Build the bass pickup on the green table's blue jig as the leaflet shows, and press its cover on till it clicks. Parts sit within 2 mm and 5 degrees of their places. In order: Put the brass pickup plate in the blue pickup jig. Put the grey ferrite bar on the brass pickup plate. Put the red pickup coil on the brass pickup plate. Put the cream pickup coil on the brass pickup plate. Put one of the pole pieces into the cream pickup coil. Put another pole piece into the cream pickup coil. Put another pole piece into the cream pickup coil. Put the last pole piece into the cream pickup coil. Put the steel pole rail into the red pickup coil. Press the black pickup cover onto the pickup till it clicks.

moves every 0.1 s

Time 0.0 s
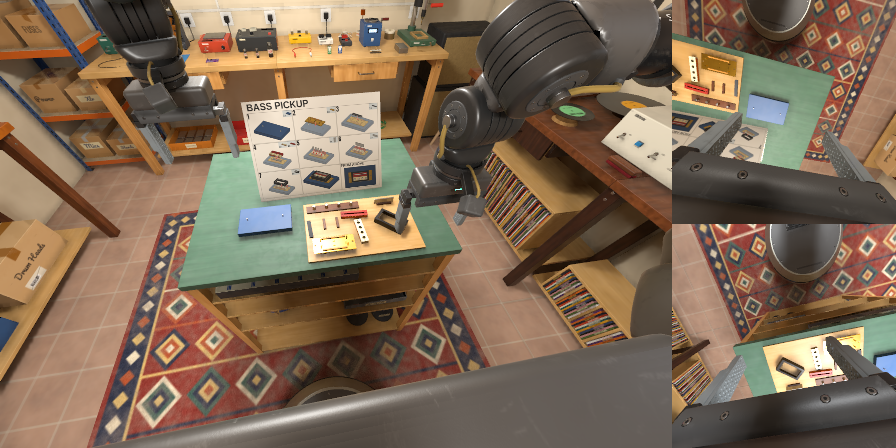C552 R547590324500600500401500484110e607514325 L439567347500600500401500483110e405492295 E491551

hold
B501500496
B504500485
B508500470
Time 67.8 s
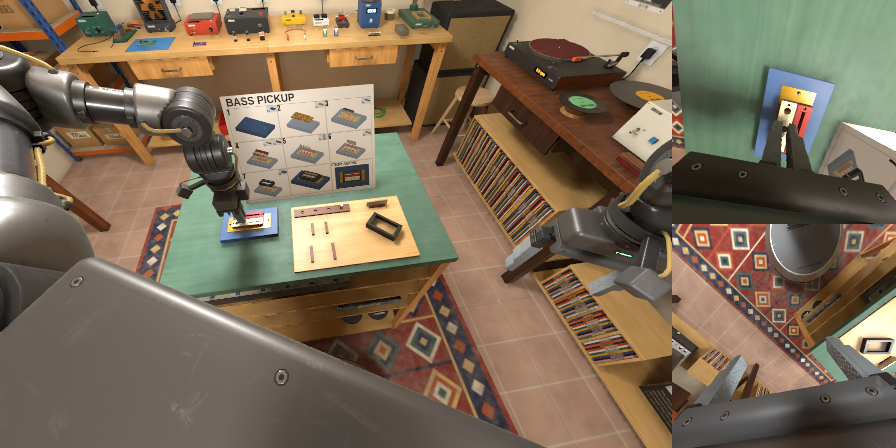C555 R588589290500600500406500535110e640513261 L437632351500600500484500599008e385537334 E521554

L500502500
hold
hold
hold
L500501500
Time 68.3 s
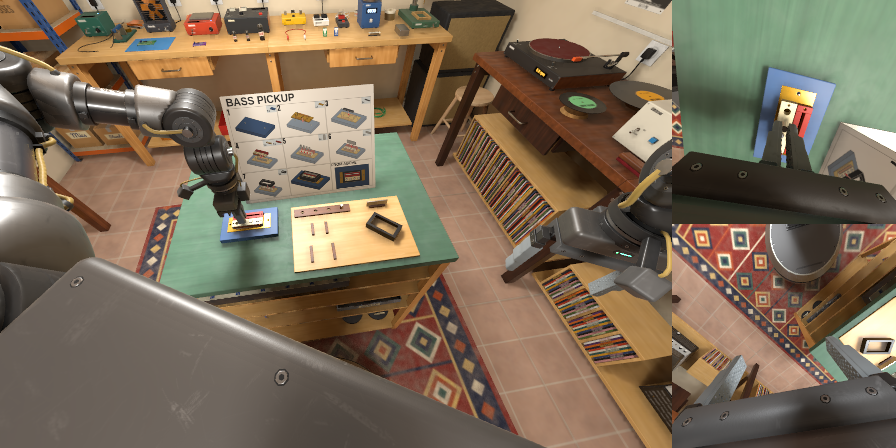C555 R588589290500600500406500535110e640513261 L437632351500600500484500599008e385537334 E521554

L500503500
L500506500
L500508500
L500506500
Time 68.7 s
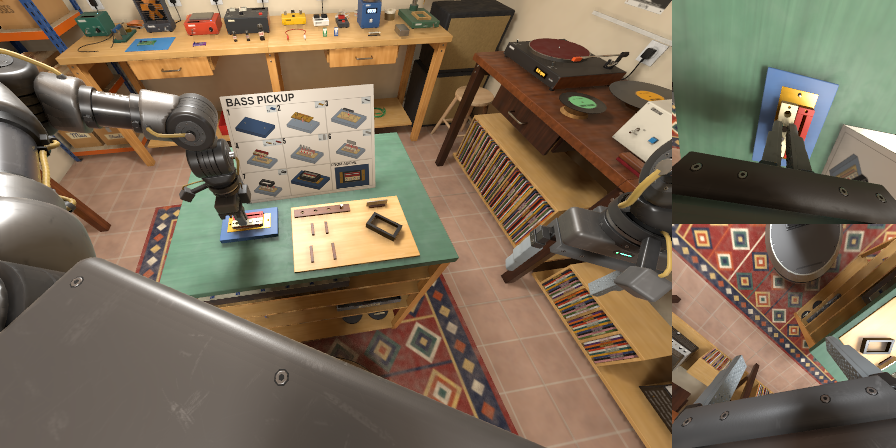C555 R588589290500600500406500535110e640513261 L437635351500600500484500599008e386538334 E521554

L500503500
hold
hold
hold
L500500500500501500516
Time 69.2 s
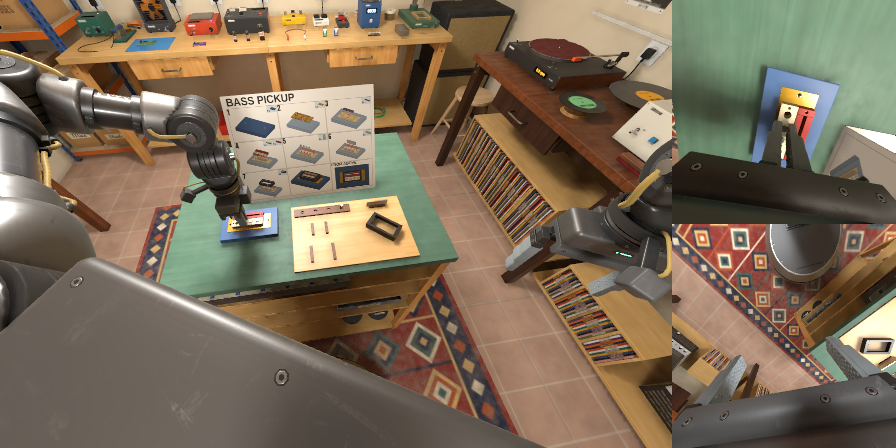C555 R588589290500600500406500535110e640513261 L437635352500600500484500599008e386539335 E521554

hold
L500500500500500500500
hold
L501497500
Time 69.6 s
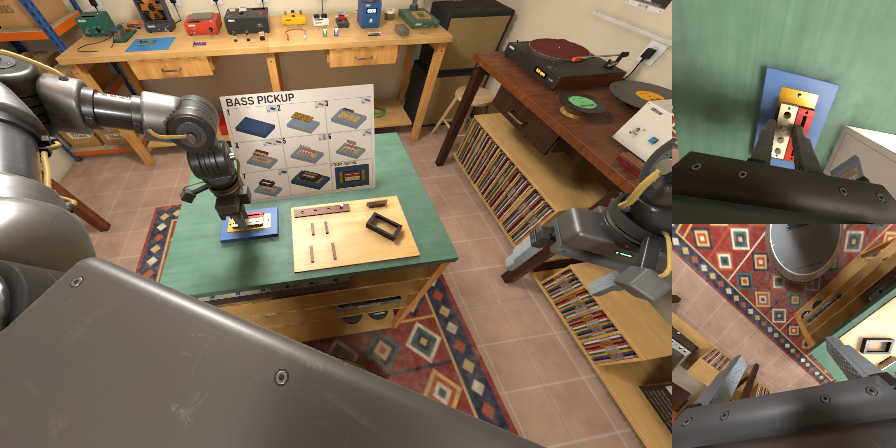C555 R588589290500600500406500535110e640513261 L437635352500600500485500599024e386539335 E521554

L501493500
L508489502
L518489504
L531490508
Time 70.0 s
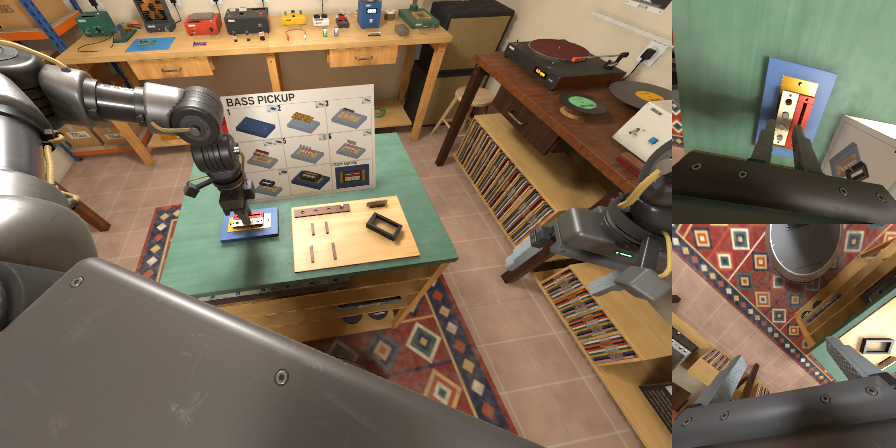C555 R588589290500600500406500535110e640513261 L442631353500600500485500599024e389537336 E521554

L542492511e540490523
L548494513e545490524
L550496513e547492522
L550498512
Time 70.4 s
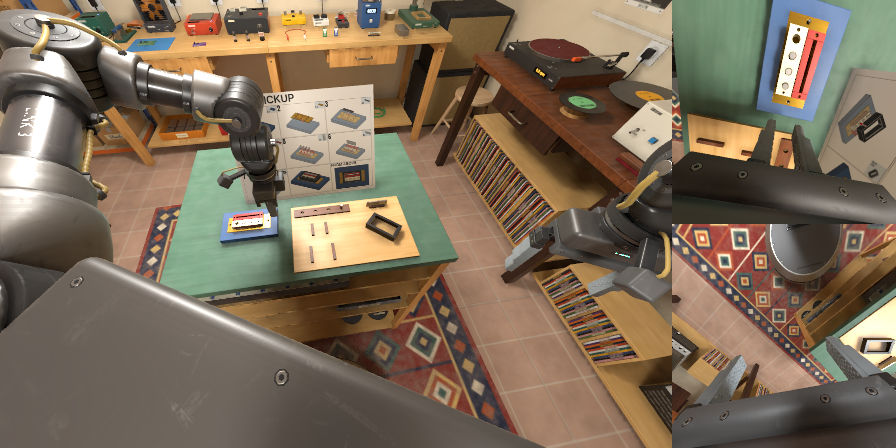C555 R588589290500600500406500535110e640513261 L461630358500600500485500599024e406534345 E521554

L550499513
L549500513
L549501513
L551501513
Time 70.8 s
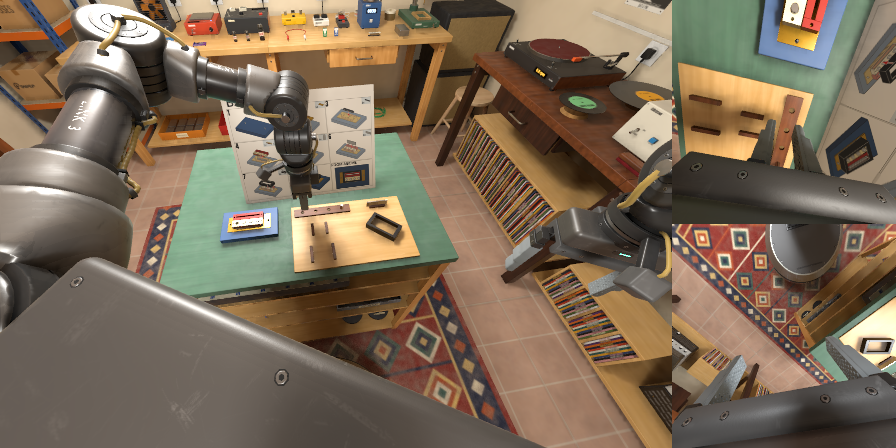C555 R588589290500600500406500535110e640513261 L482630364500600500485500599024e426534352 E521554

L550503512
L547504512e548502503
L542506511
L535507509
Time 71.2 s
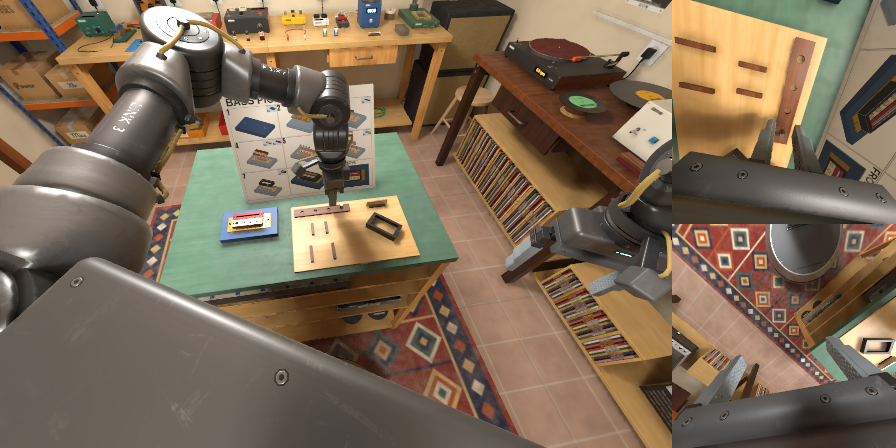C555 R588589290500600500406500535110e640513261 L500631368500600500485500599024e446535353 E521554

L526510507
L516510504
L506509502
L501506500
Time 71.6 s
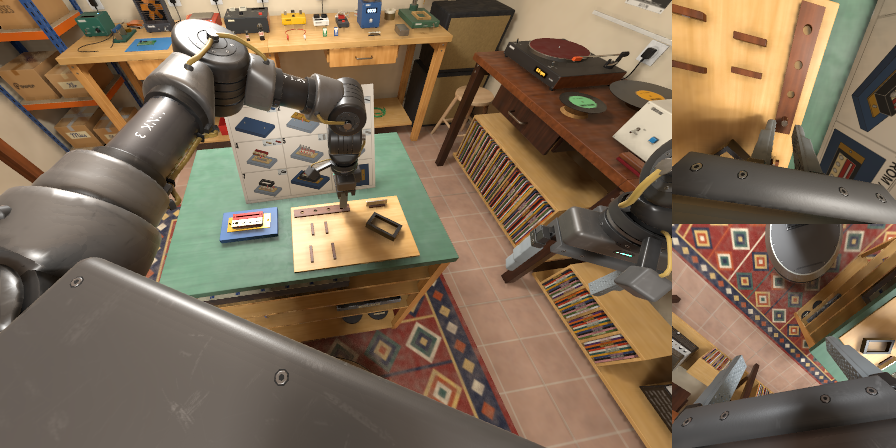C555 R588589290500600500406500535110e640513261 L506635370500600500485500599024e454539353 E521554

hold
hold
hold
L500504501
L499508501
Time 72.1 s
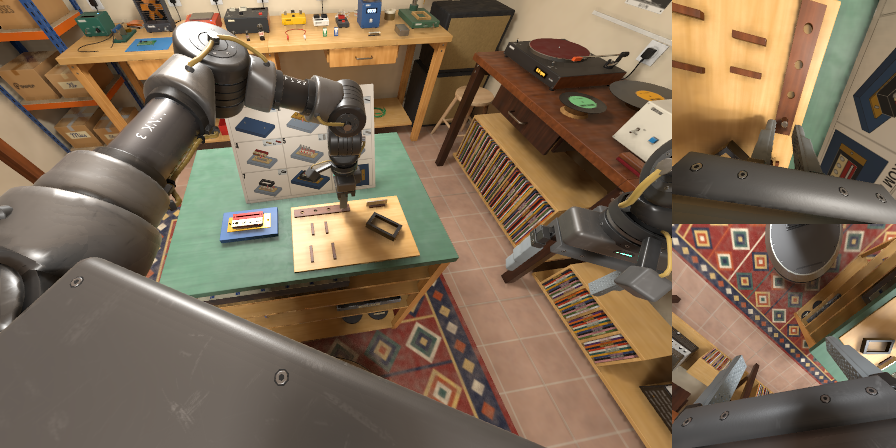C555 R588589290500600500406500535110e640513261 L506636370500600500485500599024e454540353 E521554

L499509500
L500506500
L500503500
hold
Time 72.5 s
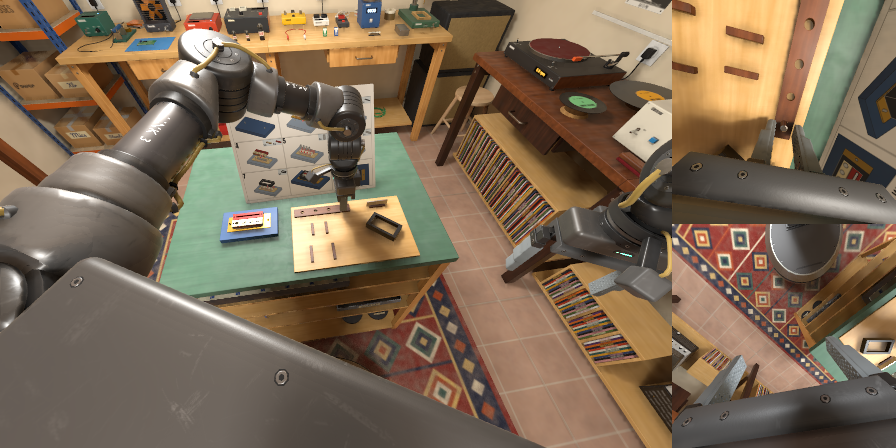C555 R588589290500600500406500535110e640513261 L506639370500600500485500599024e454542353 E521554

hold
L499500500500500500476
hold
L500500499
hold
